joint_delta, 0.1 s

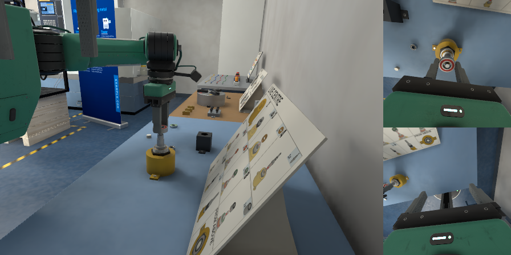R joints 116 34 -83 112 -62 101 -97, 447 -101 341, 0 -1 -100, 0 -100 1, 110. L joints 91 62 -86 131 94 -94 69, 428 259 136, -1 1 -100, 0 -100 -1, 41. Torso joints 609. Base. Camera 665 -331 345, -23 92 -32, 97 26 4

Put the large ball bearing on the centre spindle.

L479501490502473517500460
